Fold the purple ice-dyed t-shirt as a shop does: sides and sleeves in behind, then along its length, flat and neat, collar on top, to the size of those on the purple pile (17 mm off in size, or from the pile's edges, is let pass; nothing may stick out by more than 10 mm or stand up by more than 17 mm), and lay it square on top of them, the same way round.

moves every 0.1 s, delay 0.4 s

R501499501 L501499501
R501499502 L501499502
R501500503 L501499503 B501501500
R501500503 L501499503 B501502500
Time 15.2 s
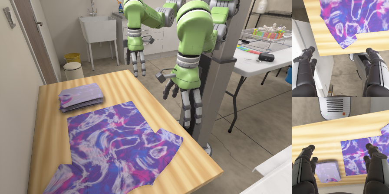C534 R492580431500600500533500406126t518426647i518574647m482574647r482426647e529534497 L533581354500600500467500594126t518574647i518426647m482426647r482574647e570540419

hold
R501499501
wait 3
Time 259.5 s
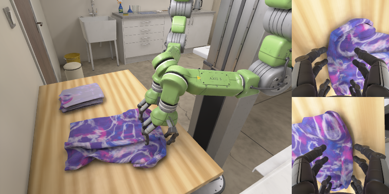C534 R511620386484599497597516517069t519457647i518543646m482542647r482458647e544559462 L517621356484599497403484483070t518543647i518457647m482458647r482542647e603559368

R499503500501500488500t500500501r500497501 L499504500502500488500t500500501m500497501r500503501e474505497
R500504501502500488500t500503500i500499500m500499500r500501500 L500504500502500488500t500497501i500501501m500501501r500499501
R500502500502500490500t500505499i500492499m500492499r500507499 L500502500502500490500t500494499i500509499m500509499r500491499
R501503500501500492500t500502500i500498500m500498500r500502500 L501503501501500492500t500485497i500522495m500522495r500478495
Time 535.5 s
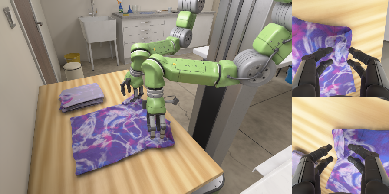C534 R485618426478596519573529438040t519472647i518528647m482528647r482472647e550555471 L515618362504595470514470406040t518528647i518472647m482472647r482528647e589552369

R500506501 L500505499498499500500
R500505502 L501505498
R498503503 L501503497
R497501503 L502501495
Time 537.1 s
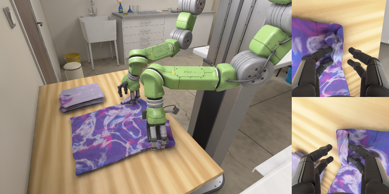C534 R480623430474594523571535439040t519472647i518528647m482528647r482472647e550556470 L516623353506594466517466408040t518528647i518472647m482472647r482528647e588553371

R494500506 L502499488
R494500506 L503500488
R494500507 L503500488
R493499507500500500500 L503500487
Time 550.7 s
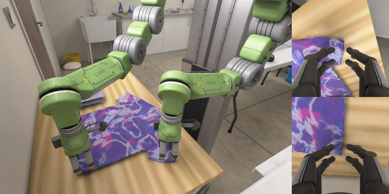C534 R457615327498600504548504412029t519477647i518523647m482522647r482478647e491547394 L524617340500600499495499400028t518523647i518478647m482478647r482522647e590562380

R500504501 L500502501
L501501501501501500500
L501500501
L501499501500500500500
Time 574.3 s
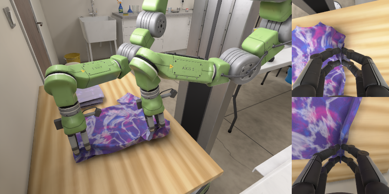C534 R450619343507599487546485412000t519494648i518509648m482509648r482494648e490560414 L514607361513599509528505404000t518509644i518494643m482495643r482509645e580552374

L498497507501495500500
R500499501499500500500 L497497507501494500500
L497497507501494500500
R500500502 L498498507502494500500
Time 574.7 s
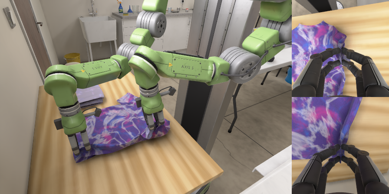C534 R450618343507599487546485412000t519494648i518509648m482509648r482494648e491560414 L513605362513599510533505406000t518509644i518494643m482495643r482509645e580551374

R500501503499499500500 L498498507502494500500
R500501503498499499500 L497499507501494500500
R499501503 L497499508501493501500
R499501504498500499500 L497500508501493501500
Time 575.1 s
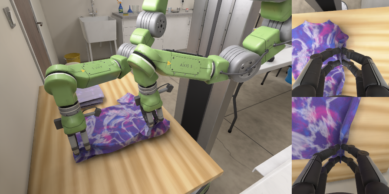C534 R449618343507599486546484413000t519494648i518509648m482509648r482494648e491560414 L511605365512598513540507409000t518509644i518494643m482495643r482509645e579550374

R499501504 L497501508502493501500
R499501503498500499500 L497501508502493501500
R499501503 L497502507502493502500
R500502503498499499500 L497502508501493502500
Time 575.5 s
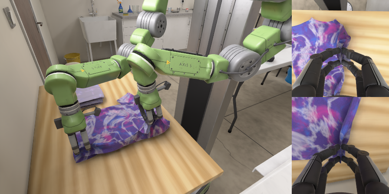C534 R449619344509598484546482413000t519494648i518509648m482509648r482494648e490560415 L510604368510598516549509413000t518509644i518494643m482495643r482509645e579549374

R500502503 L498503508501493502500
R500502503 L498503508502493502500
R499501503499500500500 L498504508502494502500
R500501503498500499500 L497503508501494503500
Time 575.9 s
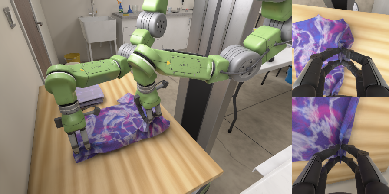C534 R448620345510598482546479414000t519494648i518509648m482509648r482494648e490561416 L508605371507598519557512419000t518509644i518494643m482495643r482509645e579550374

R500501503 L497504508501494503500
R500501502499499499500 L498504507501494503500
R500501502499499500500 L498504507501495503500
R500501502499500500500 L498504507501495503500
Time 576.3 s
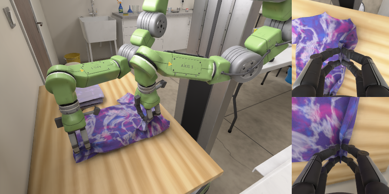C534 R448621346511597480547477415000t519494647i518509648m482509648r482494648e490562417 L507607374502598521564515425000t518509644i518494643m482495643r482509645e581550374

R500501502499500500500 L498504506500495502500
L499504506500496502500
R500500501499500500500 L499504507500496502500
L499504506500496502500
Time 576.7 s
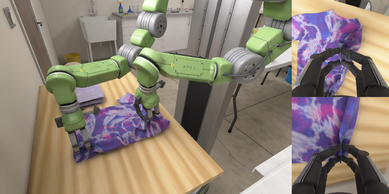C534 R448622346512597479547476415000t519494647i518509648m482509648r482494648e490562418 L505608377497597523569519430000t518509644i518494643m482495643r482509645e583552375

R501500501 L499504506499497502500
L499504505499497501500
hold
L500501501
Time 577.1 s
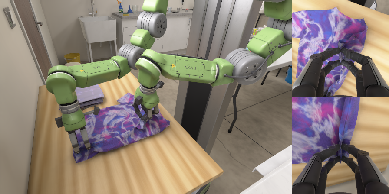C534 R447622347512597478547475416000t519494647i518509648m482509648r482494648e490563419 L504610380493597522573521435000t518509644i518494643m482495643r482509645e585553375

hold
hold
hold
hold
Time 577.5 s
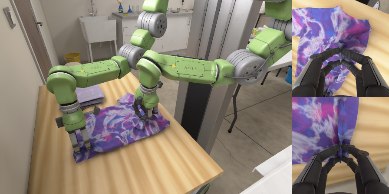C534 R448622347512597478547474416000t519494647i518509648m482509648r482494648e491563419 L504612381491597521575521437000t518509644i518494643m482495643r482509645e586554375

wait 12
R500500501 L500500502500499500500
L500501503500498501500
R500500501499499499500 L500502504500498501500
R500499501 L500503504500498501500
L499503504499497501500
R500499501 L498504505499497501500
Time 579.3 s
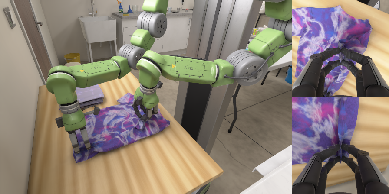C534 R447622347512597478547474416000t519494647i518509648m482509648r482494648e490563419 L503612381491597521575521438000t518509644i518493643m482495643r482509645e586554375

R500500502 L498504505500497501500
L499504505500497502500
R500500502 L499504505499496502500
L499504506499496501500
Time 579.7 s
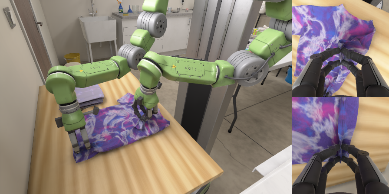C534 R447622347513596477548473416000t519494647i518509648m482509648r482494648e490563419 L503613383488597520577521440000t518509644i518493643m482495643r482509645e587554374

R500500501499499500500 L499504506499496501500
R499500501 L499504506499497502500
L499505505499497502500
R500500501 L499505505499497501500
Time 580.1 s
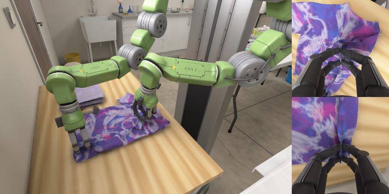C534 R447623347513596477548473416000t519494647i518509648m482509648r482494648e490563420 L502615384486597519580522444000t518509644i518493643m482495643r482509645e588555374

R500500502 L499505505499497501500
R500500502500499500500 L499504505499498501500
L499503505499498501500
R500499501 L499503504499498501500
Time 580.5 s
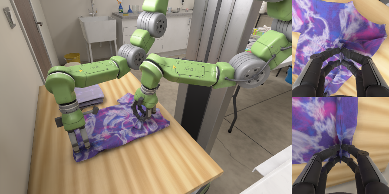C534 R447623347514596476548473417000t519494647i518509648m482509648r482494648e490563420 L501618386483597517582523447000t518509644i518493643m482495643r482509645e589556374

L500503503498498501500
L500503503
R500500501 L500501502499499500500
hold
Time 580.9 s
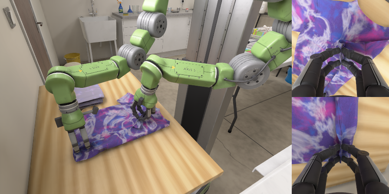C534 R446623348514596477549473417000t519494647i518509648m482509648r482494648e490563420 L500619388482597514583523450000t518509644i518493643m482495643r482509645e589556373

hold
R501499500 L501500501
hold
hold
